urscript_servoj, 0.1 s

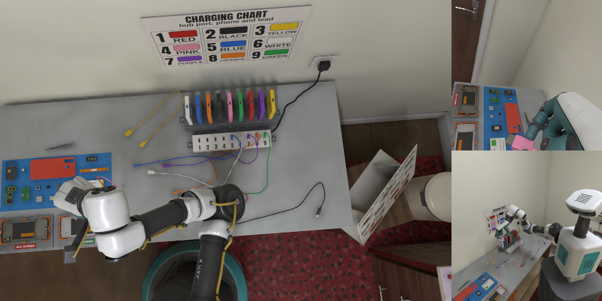R joints 38 58 137 79 -100 46, 401 -257 1265, 0 24 -97, 98 17 4, 4, tips 18 33 106, 18 60 108, 6 44 65, -10 42 58, -21 41 53. Torso joints 430. Base. Camera 118 -468 2091, 11 -13 -99, -80 -59 -1
servoj([0.6610, 1.0184, 2.3874, 1.3872, -1.7475, 0.8001])
rq_move(244)
set_thumb([0.018, 0.033, 0.106])
set_index([0.018, 0.060, 0.108])
set_middle([0.006, 0.044, 0.065])
set_ring([-0.010, 0.042, 0.058])
set_little([-0.021, 0.041, 0.053])
set_torso([0.430])
set_base([0.000, 0.000, 0.0000])

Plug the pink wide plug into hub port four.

servoj([0.5212, 1.1189, 2.4285, 1.4101, -1.7812, 0.7920])
rq_move(255)
set_thumb([0.018, 0.039, 0.103])
set_index([0.019, 0.055, 0.106])
set_middle([0.006, 0.044, 0.064])
set_ring([-0.010, 0.043, 0.057])
set_little([-0.021, 0.042, 0.052])
set_base([0.000, 0.000, 0.0004])
